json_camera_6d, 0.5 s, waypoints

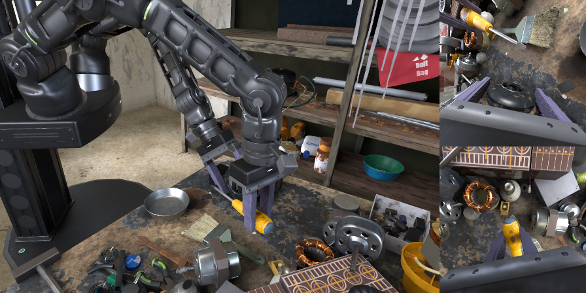R 78 150 570, 2 90 44, -81 27 -52, 31. L 49 104 756, 49 87 -2, -62 36 70, 103. Camera 496, 2 -89 -45
{"right": {"position": [0.078, 0.150, 0.570], "rotation": [0.589, 0.346, -0.731, -0.808, 0.274, -0.521], "gripper": 0.031}, "left": {"position": [0.049, 0.104, 0.756], "rotation": [-0.617, 0.332, -0.713, -0.617, 0.357, 0.701], "gripper": 0.103}}

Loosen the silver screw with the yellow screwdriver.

{"right": {"position": [0.016, 0.148, 0.541], "rotation": [0.117, 0.452, -0.884, -0.993, 0.061, -0.100], "gripper": 0.000}, "left": {"position": [0.049, 0.103, 0.755], "rotation": [-0.617, 0.332, -0.713, -0.618, 0.357, 0.701], "gripper": 0.094}}
